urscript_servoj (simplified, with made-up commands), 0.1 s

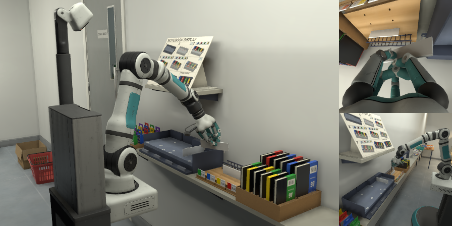R joints -21 12 108 -34 45 18, 617 109 174, 43 -26 -87, 84 45 28, 2, tips 0 -8 145, -14 4 118, 6 7 145, -7 8 145, 20 7 91. Torso joints 559. Base. Camera -464 -1158 637, 53 82 -19, 84 -55 -2
servoj([-0.3653, 0.2106, 1.8906, -0.5875, 0.7873, 0.3070])
rq_move(252)
set_thumb([0.000, -0.008, 0.145])
set_index([-0.014, 0.004, 0.118])
set_middle([0.006, 0.007, 0.145])
set_ring([-0.007, 0.008, 0.145])
set_little([0.020, 0.007, 0.091])
set_torso([0.559])
set_base([0.000, 0.000, 0.0000])

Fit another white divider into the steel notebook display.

servoj([-0.4420, 0.1863, 1.9108, -0.5785, 0.6695, 0.1620])
rq_move(255)
set_thumb([0.000, 0.000, 0.140])
set_index([-0.017, 0.006, 0.112])
set_middle([0.000, 0.001, 0.140])
set_ring([-0.001, 0.002, 0.141])
set_little([0.020, 0.007, 0.094])
